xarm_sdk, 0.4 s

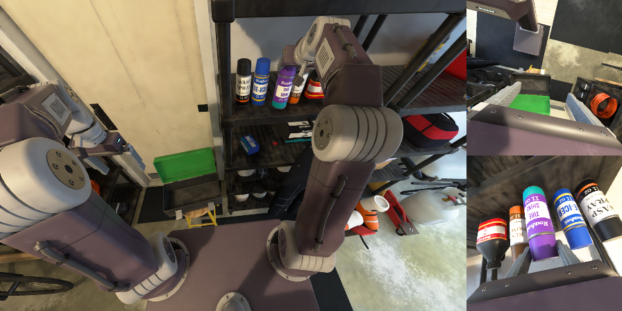R 626 -286 1544, 81 -11 -58, 14 99 1, 59. L 345 333 1361, 0 0 -100, 0 100 0, 110. Head -6 52. Camera 17 -8 1804, 61 -6 -79, -10 -99 0
right.set_servo_cartesian([626.0, -286.4, 1543.8, 179.0, 54.8, 171.1])
right.set_gripper_position(455)
left.set_servo_cartesian([344.8, 332.6, 1360.7, 180.0, 0.0, 180.0])
left.set_gripper_position(850)
head.move(-6.0, 52.0)

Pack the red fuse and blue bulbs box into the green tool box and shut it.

right.set_servo_cartesian([660.8, -285.8, 1541.6, 179.0, 55.3, 171.2])
right.set_gripper_position(378)
left.set_servo_cartesian([345.1, 332.8, 1360.7, 180.0, 0.0, 180.0])
